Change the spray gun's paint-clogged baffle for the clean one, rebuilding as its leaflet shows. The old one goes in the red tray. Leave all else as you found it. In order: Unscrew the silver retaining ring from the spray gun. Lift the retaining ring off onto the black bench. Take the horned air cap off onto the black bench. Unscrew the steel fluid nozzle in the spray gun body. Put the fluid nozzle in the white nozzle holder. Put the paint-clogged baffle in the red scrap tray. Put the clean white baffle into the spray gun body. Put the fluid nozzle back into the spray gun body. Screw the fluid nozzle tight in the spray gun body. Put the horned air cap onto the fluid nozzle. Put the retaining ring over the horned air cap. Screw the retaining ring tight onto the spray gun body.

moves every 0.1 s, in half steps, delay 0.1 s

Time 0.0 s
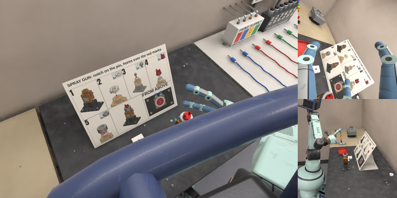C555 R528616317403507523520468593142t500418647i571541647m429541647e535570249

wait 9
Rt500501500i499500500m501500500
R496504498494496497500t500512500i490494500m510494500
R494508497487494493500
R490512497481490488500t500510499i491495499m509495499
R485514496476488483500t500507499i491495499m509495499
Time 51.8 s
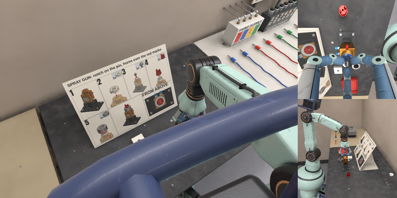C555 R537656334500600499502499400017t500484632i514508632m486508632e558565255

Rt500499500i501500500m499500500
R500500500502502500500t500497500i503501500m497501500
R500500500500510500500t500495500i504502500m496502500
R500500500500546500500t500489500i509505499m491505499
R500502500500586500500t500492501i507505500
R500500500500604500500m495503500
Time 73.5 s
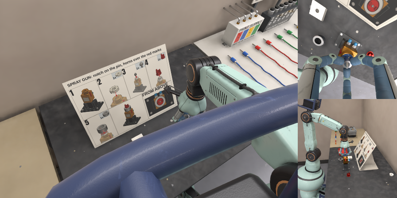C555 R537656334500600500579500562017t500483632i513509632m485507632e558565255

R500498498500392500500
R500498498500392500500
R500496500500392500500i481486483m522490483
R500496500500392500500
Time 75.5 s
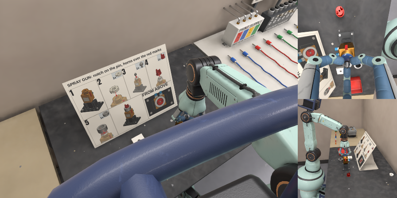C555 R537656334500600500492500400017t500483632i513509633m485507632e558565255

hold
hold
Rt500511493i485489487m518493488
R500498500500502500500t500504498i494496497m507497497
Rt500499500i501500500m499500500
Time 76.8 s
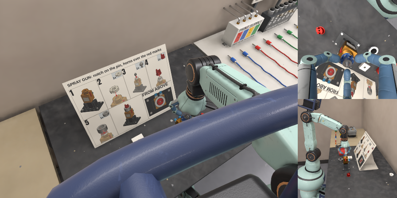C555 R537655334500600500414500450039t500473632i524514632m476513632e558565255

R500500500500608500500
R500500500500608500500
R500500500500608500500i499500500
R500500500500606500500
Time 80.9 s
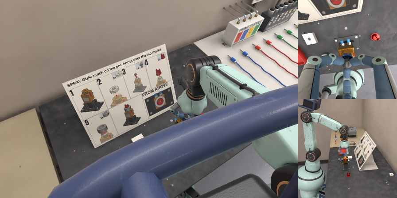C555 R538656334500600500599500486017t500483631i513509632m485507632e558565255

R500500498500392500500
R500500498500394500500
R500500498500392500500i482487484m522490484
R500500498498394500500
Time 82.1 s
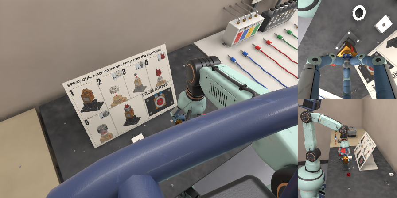C555 R537656334500600501426500567017t500483631i513509632m485507632e558565255

R502502500500392500500
R502502502500394500500
R502502502500392500500
R502502502500392500500
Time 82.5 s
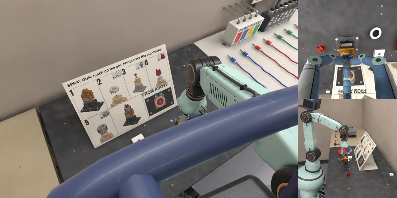C555 R537656334500600500400500492017t500483631i513509632m485508632e558565255

R500502502500392500500
R500502502500392500500
R500502502500392500500
R500502502500392500500
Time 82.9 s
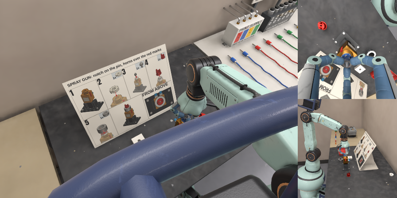C555 R537656334500600500438500422017t500483631i513509632m485508632e558565255

R500502502500402500500
R500498502500440500500
R500494500500478500500
hold
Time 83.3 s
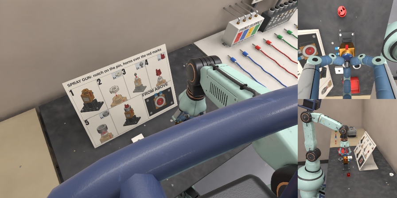C555 R538655334500600500500500400017t500483631i513508632m485508632e558565255

hold
hold
Ri482486483m522492483
hold
hold
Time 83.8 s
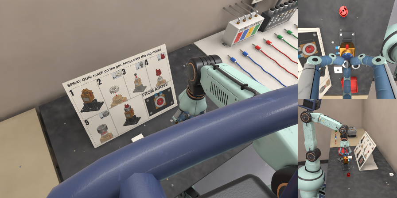C555 R538655334500600500502500400017t500483631i513508632m485508632e558565255

hold
R500484500
R494468499
R465478492500494500500
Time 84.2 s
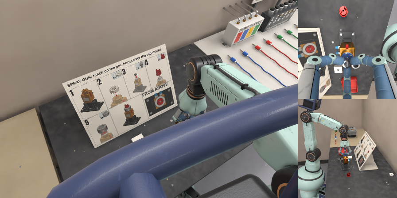C555 R537653334500600500502500400017t500483631i513508632m485508632e558565254

R434500484500488500500
R419528481500484500500
R415552480500482500500
R417564481498482500500
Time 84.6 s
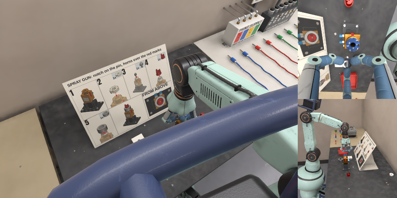C555 R525653331500600500510500400017t500483631i513508632m485508632e561565256

R419566481498482502500
R419570481500482502500
R421570479500482502500
R429564482500486502500
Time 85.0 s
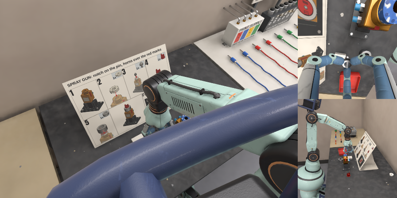C555 R508668327501600500523500403017t500483631i513508632m485508632e556566268

R442554485500490502500i482486483m523493483
R467532492
R492512497500498502500
R500502500
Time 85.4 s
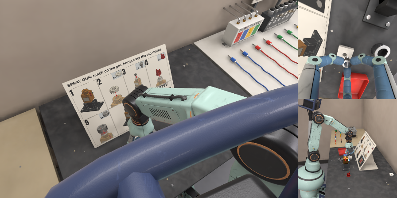C555 R496678324501600500531500405017t500483631i514508632m486508632e549568276

hold
R498502500498500502500
R494516503
R488530503500500500500
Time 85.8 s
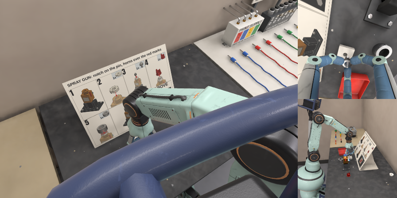C555 R495679324500600500531500405017t500483632i515508632m486508632e549568276

R490534503
R496532500
R500524500
R500516500
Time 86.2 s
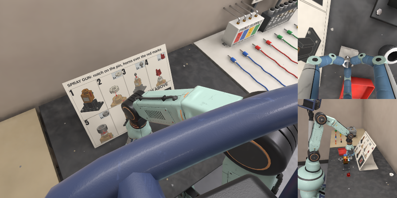C555 R493686325500600500531500405017t500483632i515508632m486509632e544570280

R500508500i480486482m521492484
hold
hold
Rt500507496i489492492m512496493
Rt500500499i499500500m501500500
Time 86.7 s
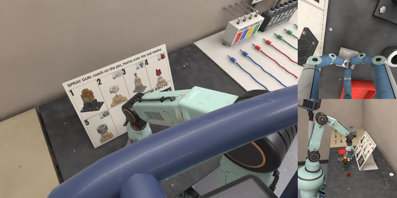C555 R493688325500600500531500405017t500483631i515508632m486509632e544570281

R502502500500502500500t500498500i502501500m498501500
Rt500496500i503502500m496502500
R500502500t500489502i509506500m490505500
R500498500t500486501i512508500m487507500
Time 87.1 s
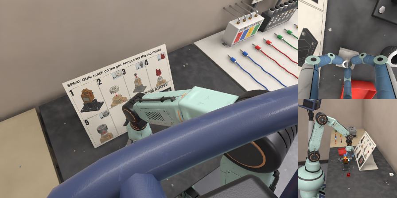C555 R494688325500600500531500405022t500480632i517509632m484510632e544570281

R500474500500502500500t500491501i509506500m491505500
R502448502t500497499i504503500
R521428506500512500500
R545418509500522500500t500501500
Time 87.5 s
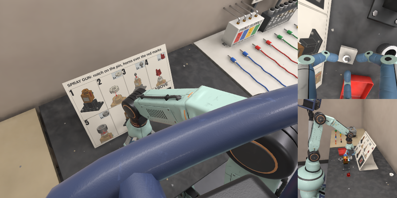C555 R494682325500600500530500405047t500468633i527516632m473516632e546569278

R564418513500528500500
R575428518500532498500
R583436521500534498500
R589440520500534498500
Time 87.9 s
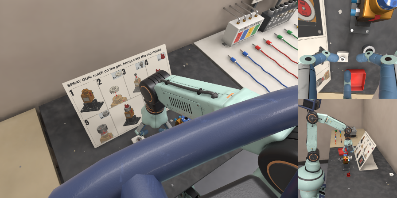C555 R509663328499600500507500400047t500469633i527516632m473516632e557566267

R593448519500534498500
R595458521500534498500
R589484520500530498500
R576512517500524498500
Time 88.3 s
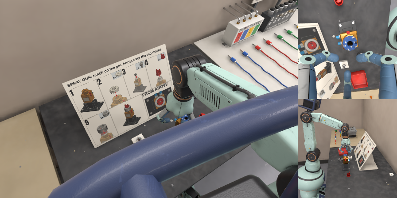C555 R529653332499600500481500402046t500469633i527516632m473516632e560565256

R548528511
R517530504500504498500
R502520502
hold
